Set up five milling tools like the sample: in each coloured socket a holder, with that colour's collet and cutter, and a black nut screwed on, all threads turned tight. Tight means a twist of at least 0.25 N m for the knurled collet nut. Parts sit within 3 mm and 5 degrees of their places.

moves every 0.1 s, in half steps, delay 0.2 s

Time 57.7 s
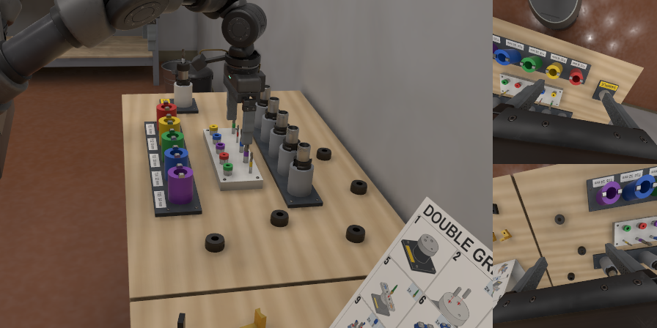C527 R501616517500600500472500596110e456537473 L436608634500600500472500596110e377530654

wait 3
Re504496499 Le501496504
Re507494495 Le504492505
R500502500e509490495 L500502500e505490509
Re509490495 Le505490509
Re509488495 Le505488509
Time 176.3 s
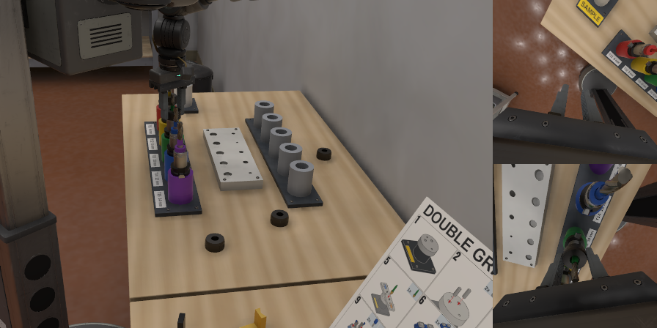C527 R457642592500600500414500449041e510546581 L398615661500600500559500419025e347525684

R502504499500506500500
hold
hold
R502504499500500500510
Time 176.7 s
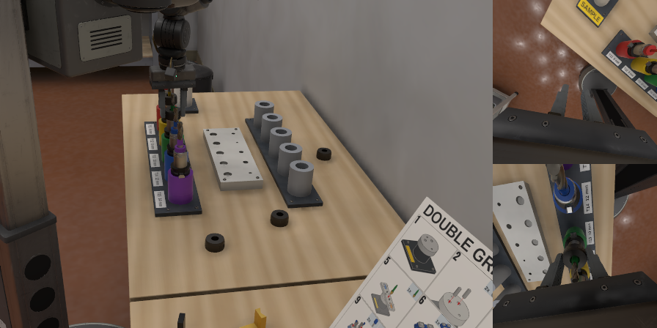C527 R457642592500600500404500471041e510546581 L398615661500600500559500419025e347525684

R502504499500500500509
hold
hold
R502500499500474500509
R499498498500426500500
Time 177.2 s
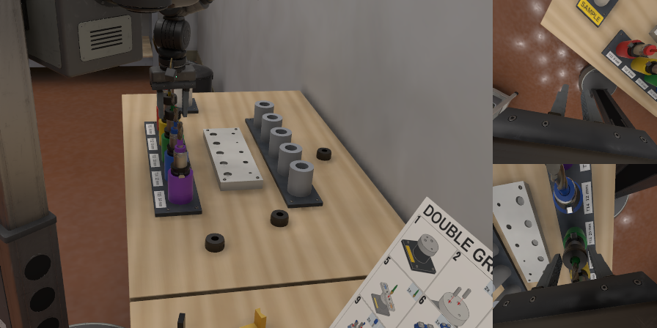C527 R458643592500600500404500471050e510546581 L398615661500600500559500419025e347525684

R499498498500388500500
R500500500500374500500e492478507
R500500500500372500500
R500498500500372500500
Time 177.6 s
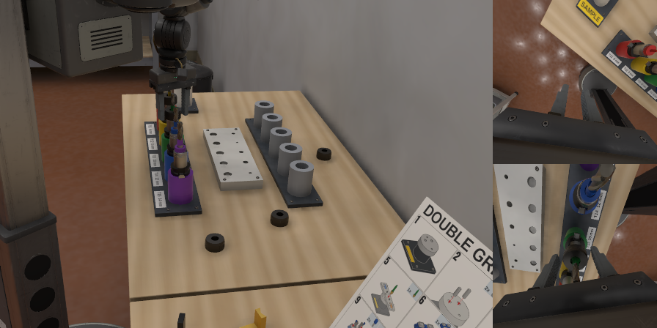C527 R458643592500600500433500425059e510544582 L398615661500600500559500419025e347525684

R500498500500372500500
R502500499500372500500e491482505 Le500500500
R500500500500372500500
R500498500500372500500
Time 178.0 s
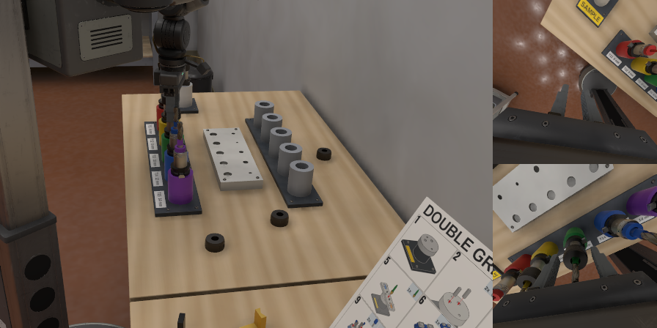C527 R458643592500600500517500402059e508540583 L398615661500600500559500419025e347525684

R499500498500374500500e491484505
R500500500500374500500
R500500500500374500500e489478506
R500498500500372500500
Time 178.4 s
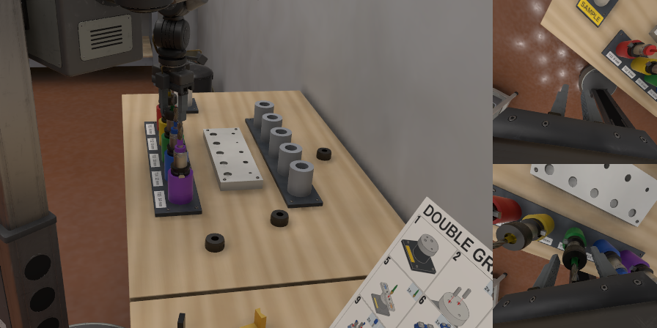C527 R458643592501600500588499452059e506537584 L398615661500600500559500419025e347525684

R500498500500372500500e502496499
R500500500500372500500
R500500500500374500500
R500500500500372500500
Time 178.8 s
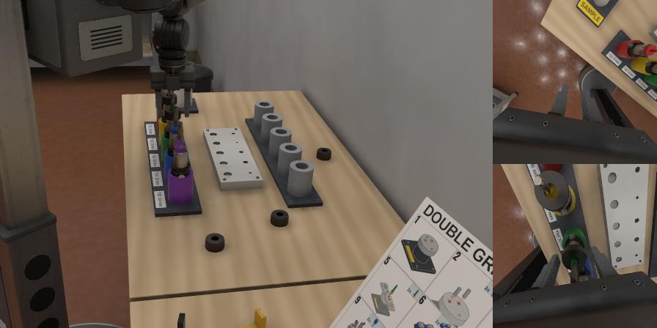C527 R458642592501600500592499538059e505535585 L398615661500600500559500419025e347525684

R500498500498374501500e511508494
R500498500500372500500
R499500498500374500500
R500498500500372500500
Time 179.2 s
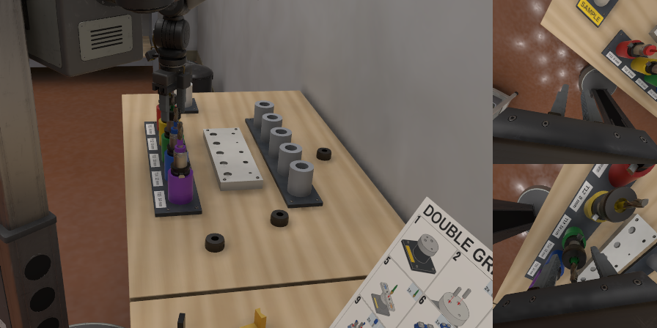C527 R458642593500600500528500596059e506536584 L398615661500600500559500419025e346525684

R499500498498398501460e503500501
R500500500500446500460
R500500500500484500460
R501504497500498500460
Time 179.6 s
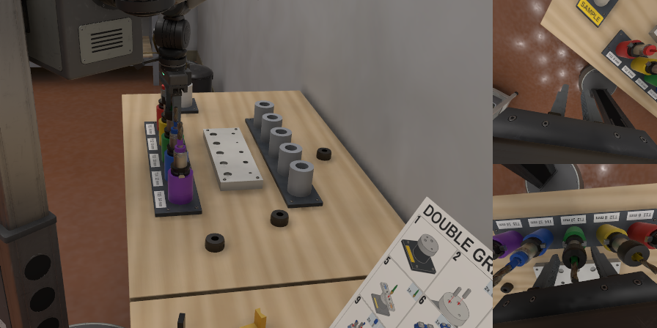C527 R458642592500600500453500588058e505534585 L398615661500600500559500419025e347524684

R500498500500500500460
hold
R500498500500528500500
R500500500500576500500
